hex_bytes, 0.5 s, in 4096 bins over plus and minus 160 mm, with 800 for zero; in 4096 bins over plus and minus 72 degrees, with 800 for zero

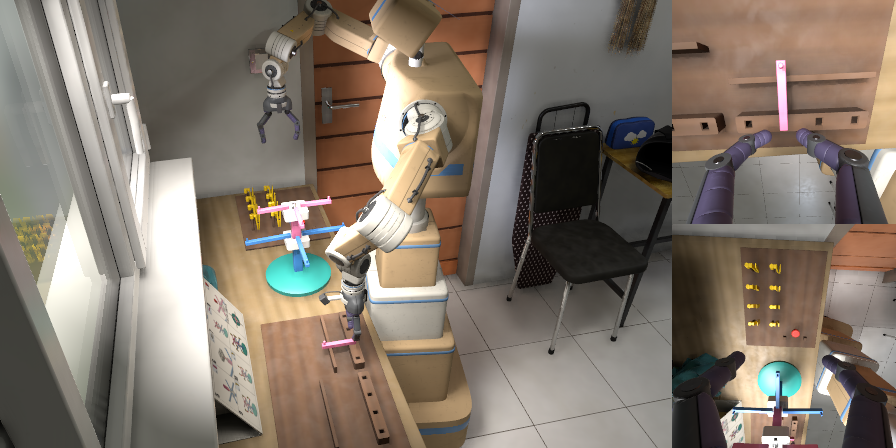R -191 827 1713, 0 100 0, 97 0 24, 90, tips 0 -53 146, 0 53 147. L 38 1097 1096, 1 100 0, -21 0 98, 27, tips 0 22 145, 0 -22 146. Base. Camera 1177, 0 57 82, 100 1 0

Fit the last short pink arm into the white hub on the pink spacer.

8008008008008008004A680080080080080080080880A9698078087FEC81800800800800800800800800800
